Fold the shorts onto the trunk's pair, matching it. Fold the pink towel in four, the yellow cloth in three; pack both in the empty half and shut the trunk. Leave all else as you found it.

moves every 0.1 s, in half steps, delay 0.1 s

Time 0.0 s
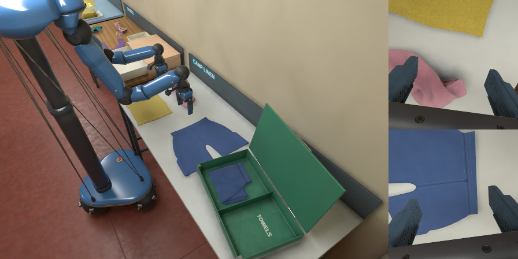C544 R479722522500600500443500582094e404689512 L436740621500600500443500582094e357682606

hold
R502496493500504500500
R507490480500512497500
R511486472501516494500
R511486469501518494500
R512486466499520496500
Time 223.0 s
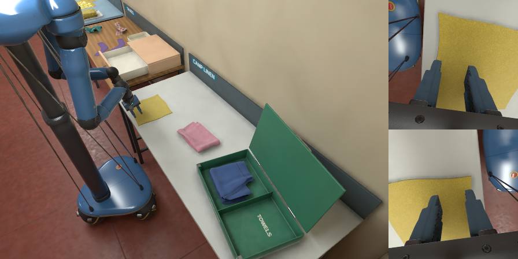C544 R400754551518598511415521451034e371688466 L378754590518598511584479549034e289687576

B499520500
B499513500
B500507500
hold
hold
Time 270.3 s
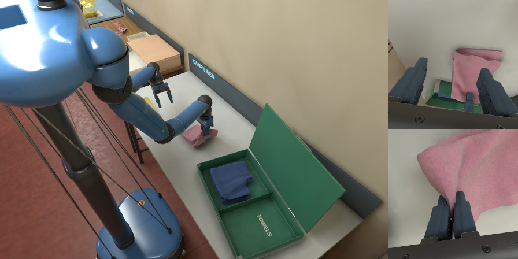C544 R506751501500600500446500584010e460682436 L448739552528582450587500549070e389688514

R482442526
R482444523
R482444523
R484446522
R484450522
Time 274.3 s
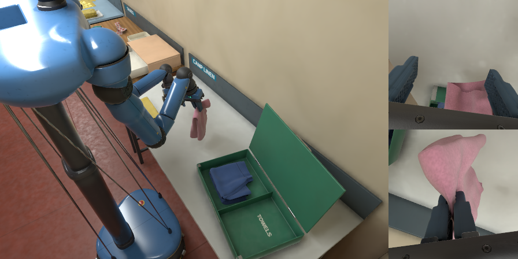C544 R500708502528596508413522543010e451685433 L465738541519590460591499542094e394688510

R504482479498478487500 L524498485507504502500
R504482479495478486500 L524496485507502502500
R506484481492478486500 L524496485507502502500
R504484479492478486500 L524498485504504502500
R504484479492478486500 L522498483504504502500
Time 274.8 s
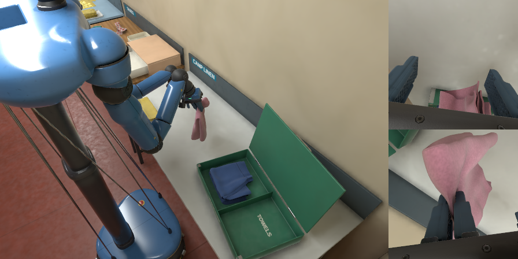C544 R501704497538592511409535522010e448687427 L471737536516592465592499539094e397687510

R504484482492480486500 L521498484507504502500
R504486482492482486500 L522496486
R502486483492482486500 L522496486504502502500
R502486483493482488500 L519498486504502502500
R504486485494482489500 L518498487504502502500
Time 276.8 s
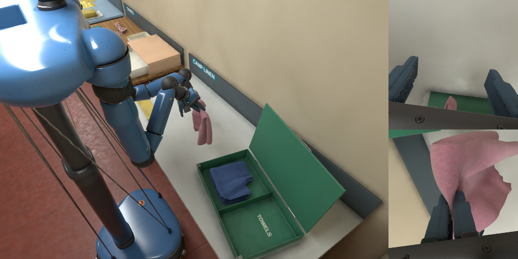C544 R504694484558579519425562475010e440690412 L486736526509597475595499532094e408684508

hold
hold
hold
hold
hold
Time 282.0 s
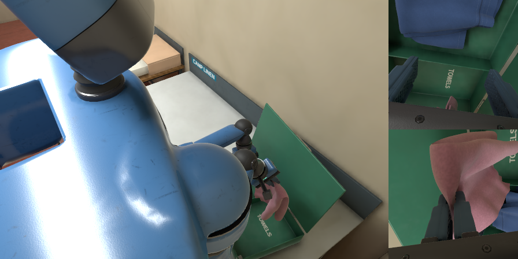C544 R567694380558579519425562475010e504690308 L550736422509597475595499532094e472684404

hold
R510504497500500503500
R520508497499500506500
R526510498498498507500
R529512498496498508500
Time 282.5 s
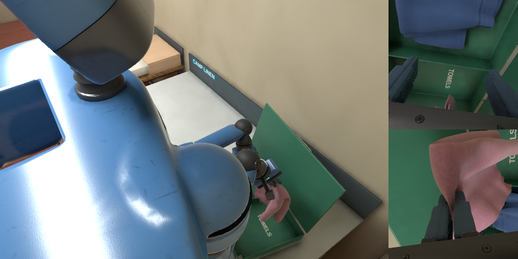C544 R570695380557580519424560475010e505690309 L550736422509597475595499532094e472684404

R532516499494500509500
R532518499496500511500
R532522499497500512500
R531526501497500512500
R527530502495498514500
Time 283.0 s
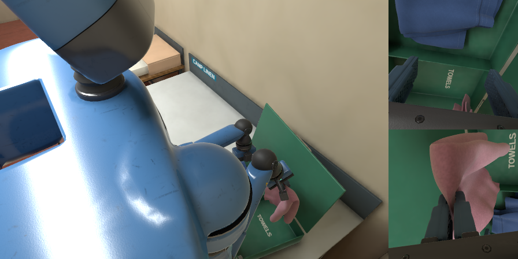C544 R578700380548586516418551473010e510689314 L550736422509597475595499532094e472684404

R524532505495500516500
R520534507493500518500
R519536508493500518500
R515536506493500518500
R512534503495500516500
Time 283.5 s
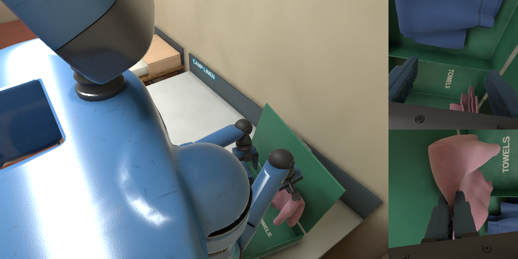C544 R586711382533594511411535470010e518687321 L550736422509597475595499532094e472684404

R508530501495500514500
R506528501497500512500
R504524502497500512500
R501522502497500510500
R501512502
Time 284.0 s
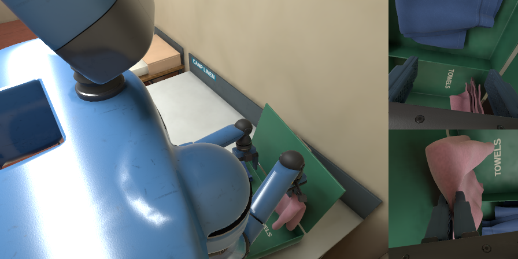C544 R588718382522597508408523469009e522686323 L550736422509597475595499532094e472684404

R500504500500500503500
hold
R499498498
hold
hold
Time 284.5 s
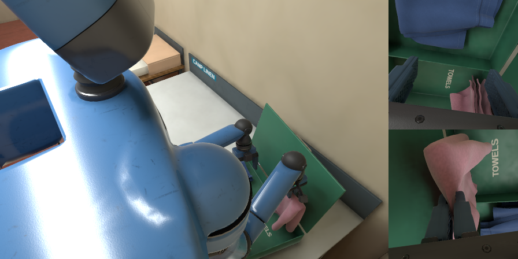C544 R588720382520598507407521469009e523685323 L550736422509597475595499532094e472684404

hold
hold
hold
hold
hold
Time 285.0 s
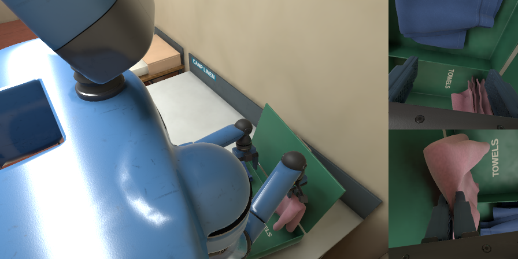C544 R588720382520598507407521469009e523685323 L550736422509597475595499532094e472684404

hold
hold
hold
hold
hold
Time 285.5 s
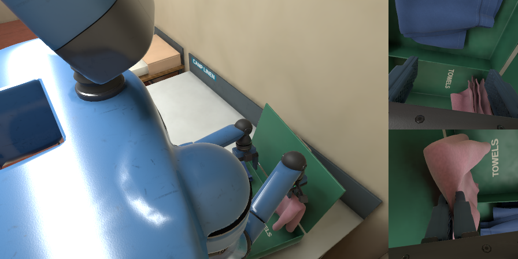C544 R588720382520598507407521469009e523685323 L550736422509597475595499532094e472684404

hold
hold
hold
hold
hold
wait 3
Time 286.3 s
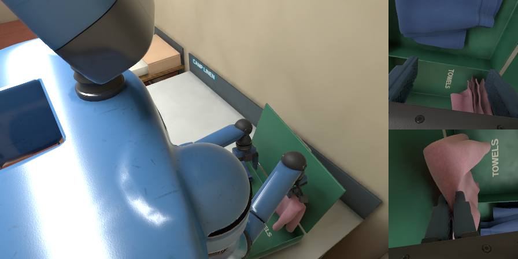C544 R588720382520598507407521469009e523685323 L550736422509597475595499532094e472684404

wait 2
R506498501500500500500
R512498503500500497500
R516500505502500496500
R518500507501500494500
R520498507502500493500
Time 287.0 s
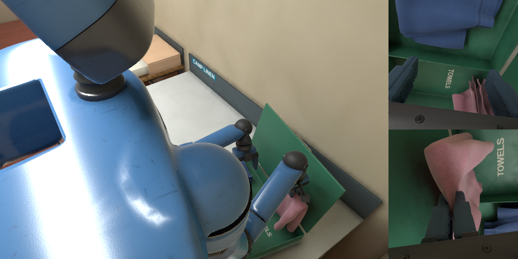C544 R591720383523597508408524469009e524685324 L550736422509597475595499532094e472684404

R520500507504500492500
R520504507504500492500
R519508506502500493500
R512510503
R504512502500500497500
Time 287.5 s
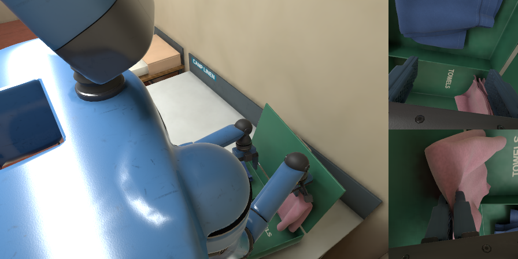C544 R596721385528595510409530470009e524685325 L550736422509597475595499532094e472684404

R497514500
R494512499
R497506500
hold
hold
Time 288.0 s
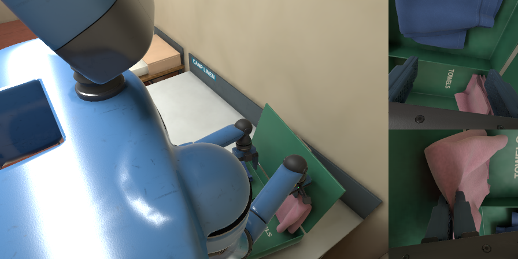C544 R596724385529595510410531470009e524685324 L550736422509597475595499532094e472684404

hold
R493498498500500500500
R484496495500500503500
R477496492498500507500
R476496491498500507500
R473498490498500507500
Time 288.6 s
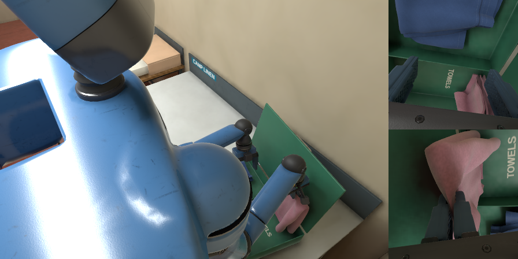C544 R592724384526596509409527470009e523685323 L550736422509597475595499532094e472684404

R470500490496500508500
R470500490497500510500
R470500490497500510500
R472502489496500508500
R476504491498500507500
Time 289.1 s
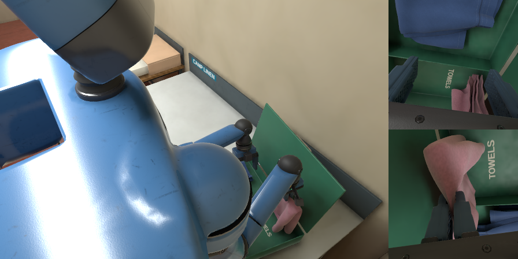C544 R584724381519598506407519469009e520687321 L550736422509597475595499532094e472684404

R478504494499500506500
R481504494498500507500
hold
hold
hold
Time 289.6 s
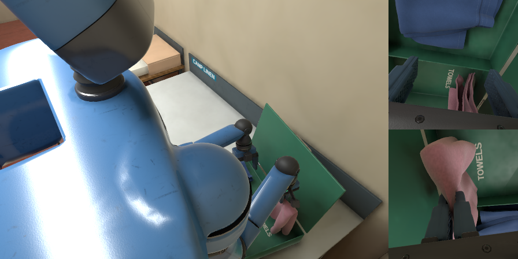C544 R580725380515599505406516469009e519687320 L550736422509597475595499532094e472684404

hold
R499498498
hold
hold
hold
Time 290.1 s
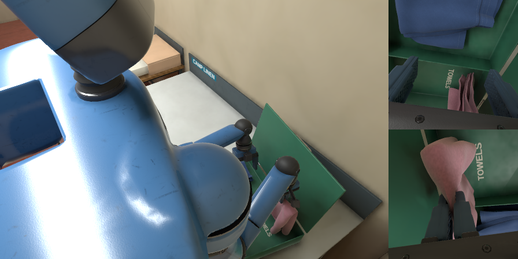C544 R580725380515599505406516469009e519687320 L550736422509597475595499532094e472684404

hold
hold
hold
hold
hold
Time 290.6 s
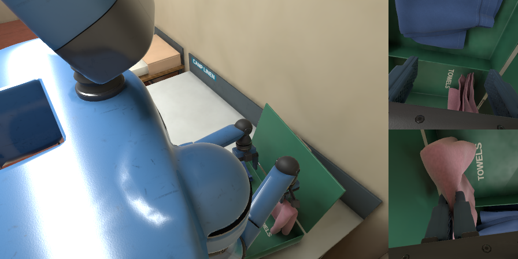C544 R580725380515599505406516469009e519687320 L550736422509597475595499532094e472684404

R494506499
R490512497
R489514496
R486514495
R482514493
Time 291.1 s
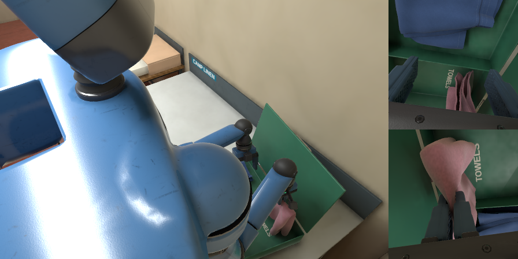C544 R578727379515599505406516469009e517688319 L550736422509597475595499532094e472684404

R480514493
R477512492
R473512490
R470510490
R471506492
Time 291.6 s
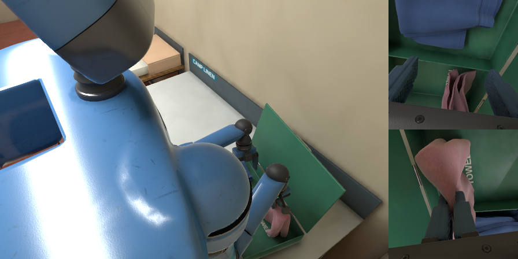C544 R572731377515599505406516469009e513689315 L550736422509597475595499532094e472684404

R473506490
R473506490
R477504492
R480502493
R482502493
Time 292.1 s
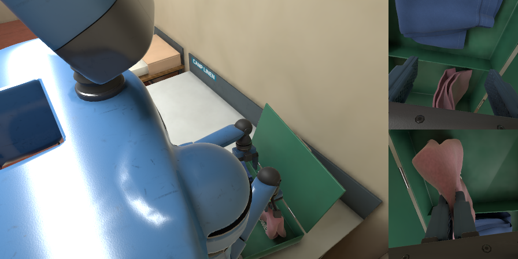C544 R565733375515599505406516469009e508690310 L550736422509597475595499532094e472684404

R484502495
hold
hold
R500498500
hold
hold
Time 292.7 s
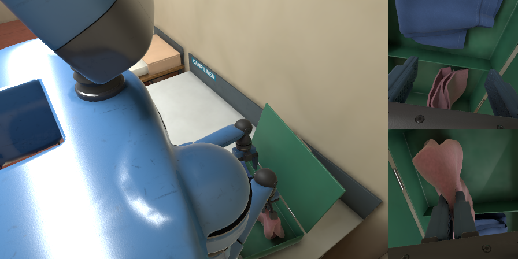C544 R562733374515599505406516469009e506690308 L550736422509597475595499532094e472684404

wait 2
R498482497501506502500
R498466497503512500500
R498460497503514500500
R495460496501514502500
R496464498503516500500
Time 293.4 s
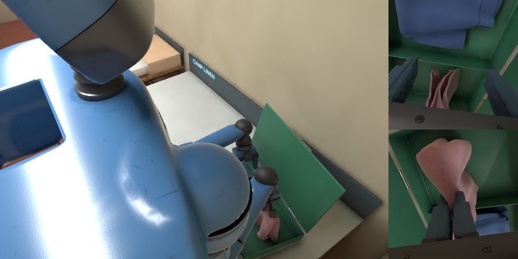C544 R562727373515599506404516476009e506690308 L550736422509597475595499532094e472684404

R498470497502516499500
R499480498503516500500
R499486498503516500500
R499492498503518500500
R499496498503518500500
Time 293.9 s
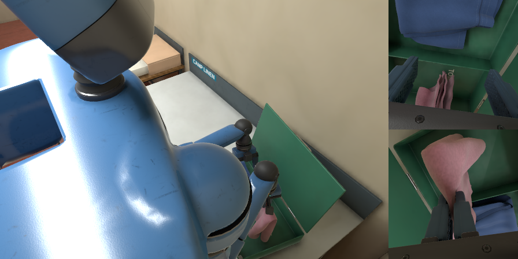C544 R561720373516598506402517492009e507690309 L550736422509597475595499532094e472684404

R499498498503518500500
R499498498503520500500
R499498498504520502500
R497496500504520502500
R500496500503520500500
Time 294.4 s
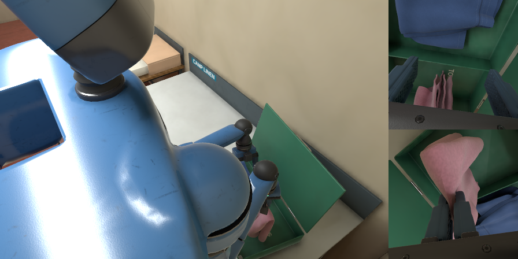C544 R561720372516598506402516508009e507690309 L550736422509597475595499532094e472684404

R500498500503522500500
R499498498506522501500
R499498498506522501500
R499498498504524502500
R497498500504524502500
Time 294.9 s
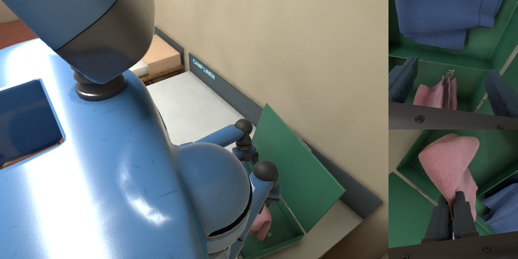C544 R561719372517598506405514528009e507690309 L550736422509597475595499532094e472684404

R498498501504526502500
R500498500506526501500
R499498498506526501500
R499498498504526502500
R499498498504528502500
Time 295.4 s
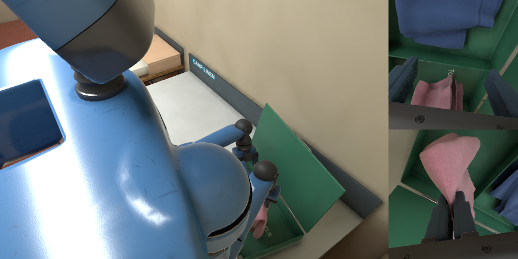C544 R561719372517598507415511551009e506690309 L550736422509597475595499532094e472684404

R500498500506528501500
R500498500506528501500
R499498498506530501500
R499498498504530502500
R499498498504530502500
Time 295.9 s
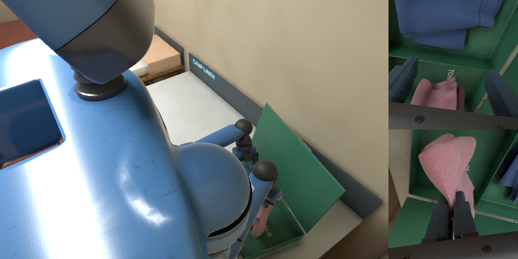C544 R561718372518598506433507574009e506690309 L550736422509597475595499532094e472684404

R500498500506530501500
R500500500506532501500
R497498500507532502500
R497498500507532502500
R499498498506532501500
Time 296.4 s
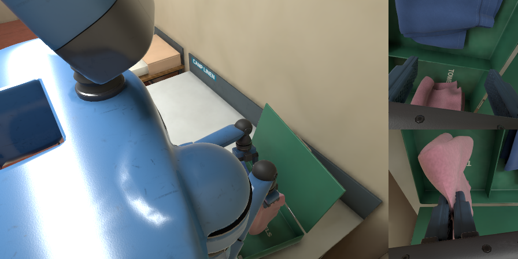C544 R561718372518598506455503589009e506690308 L550736422509597475595499532094e472684404

R499498498506532501500
R500496500508532501500
R500496500508528501500
R500498500504518499500
hold
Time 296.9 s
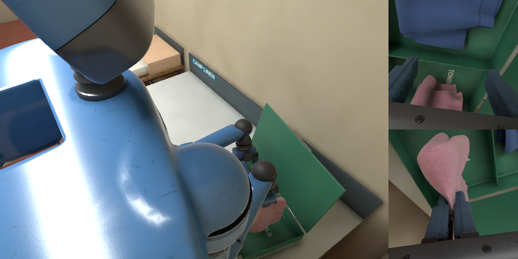C544 R560718372519598507482496598010e506690308 L550736422509597475595499532094e472684404

hold
R499498498504514502500
R499498498507528502500
R498498501508532501500
R498498501507532500500
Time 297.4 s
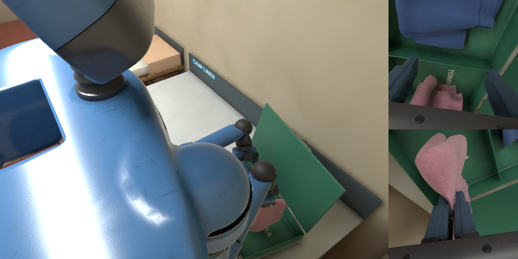C544 R560718372519598508495493600010e505690307 L550736422509597475595499532094e472684404

R499498498507532500500
R499498498508532501500
R500498500508532501500
R500498500507530502500
R497498500506530501500
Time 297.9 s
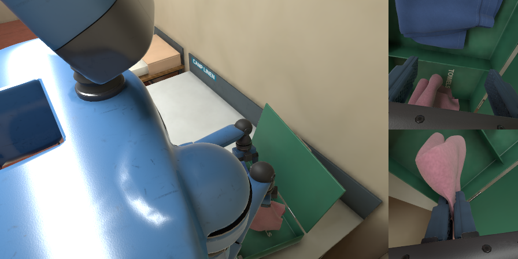C544 R560717372521597509525486596010e505691307 L550736422509597475595499532094e472684404

R497498500507530500500
R499498498507530500500
R499498498508530501500
R499496498507528502500
R499496498506528501500
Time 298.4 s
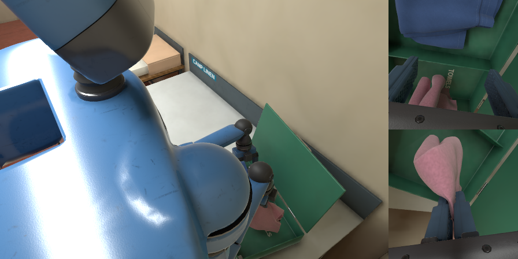C544 R560717372523597509551480584010e504691306 L550736422509597475595499532094e472684404

R498498501507528500500
R497498500507526500500
R497496500506526501500
R497496500507524500500
R497492500509522496500
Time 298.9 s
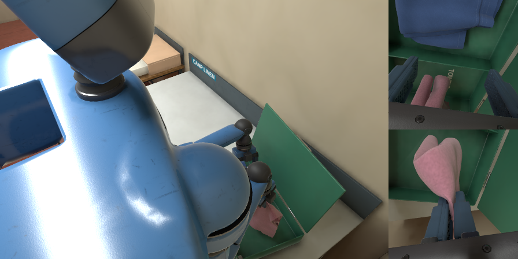C544 R559717372524597508571476567009e504691305 L550736422509597475595499532094e472684404

R494488499511520492500
R490484497510520490500
R486482498510518490500
R486478498513518490500
R483478498513518490500
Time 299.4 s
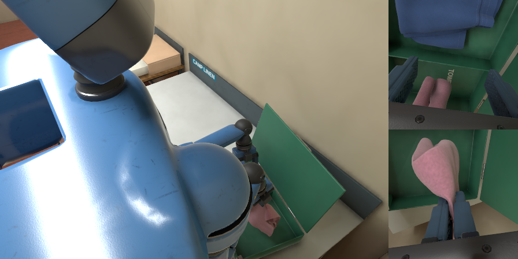C544 R557713371533594512580466550009e501691301 L550736422509597475595499532094e472684404

R482476496510516490500
R481476494508516491500
R482478496510516493500
R482480496510514493500
R481482494507510490500
